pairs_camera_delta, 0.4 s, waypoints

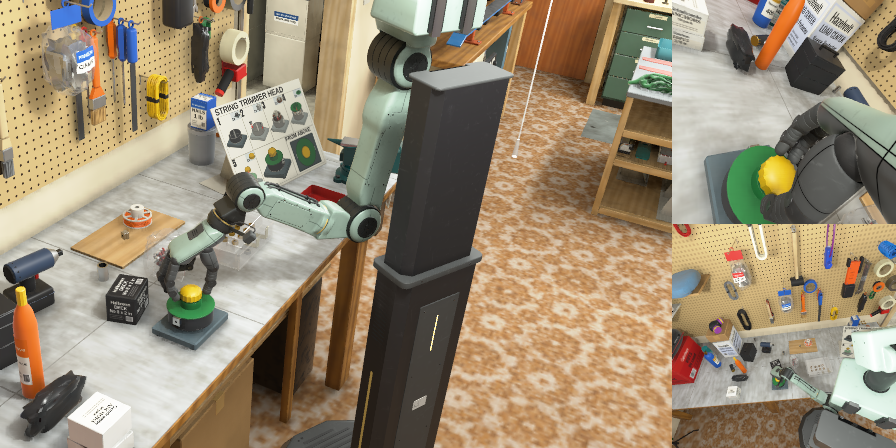R -330 149 1713, -9 86 50, -94 9 -33, 52, tips 20 21 149, 31 92 150, 8 92 150, -13 49 79. Base. Camera 1128, 10 -86 -50

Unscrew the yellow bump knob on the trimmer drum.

position x=+0 y=+0 z=+0 rotation rx=-2.6 ry=+28.5 rz=+16.6 grip=+1 thumb thumb_x=+0 thumb_y=-1 thumb_z=+0 index index_x=+0 index_y=+0 index_z=+0 middle middle_x=+0 middle_y=+0 middle_z=+0 | base forward=+0 left=+0 turn_left=+0.0
